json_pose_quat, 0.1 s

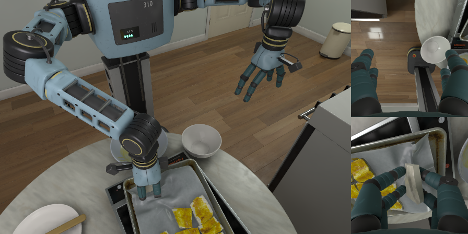R 578 -206 148, 0 0 -100, -94 35 0, 10, tips 19 -13 130, 19 13 130, -19 13 130, -19 -12 130. L 536 193 307, 0 0 -100, 0 -100 0, 112, tips 19 66 131, 19 -66 131, -19 -66 131, -19 66 131. Camera 868 -299 719, -60 36 -71, 51 86 0
{"right": {"position": [0.578, -0.206, 0.148], "rotation": [0.001, -0.570, 0.822, 0.000], "gripper": 0.010, "thumb": [0.019, -0.013, 0.130], "index": [0.019, 0.013, 0.130], "middle": [-0.019, 0.013, 0.130], "ring": [-0.019, -0.012, 0.130]}, "left": {"position": [0.536, 0.193, 0.307], "rotation": [0.000, -1.000, 0.000, 0.001], "gripper": 0.112, "thumb": [0.019, 0.066, 0.131], "index": [0.019, -0.066, 0.131], "middle": [-0.019, -0.066, 0.131], "ring": [-0.019, 0.066, 0.131]}}

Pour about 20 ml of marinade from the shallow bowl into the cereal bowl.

{"right": {"position": [0.569, -0.186, 0.148], "rotation": [0.006, -0.570, 0.822, -0.012], "gripper": 0.009, "index": [0.019, 0.012, 0.130], "middle": [-0.019, 0.013, 0.131], "ring": [-0.019, -0.011, 0.130]}, "left": {"rotation": [0.000, -1.000, 0.000, 0.000]}}
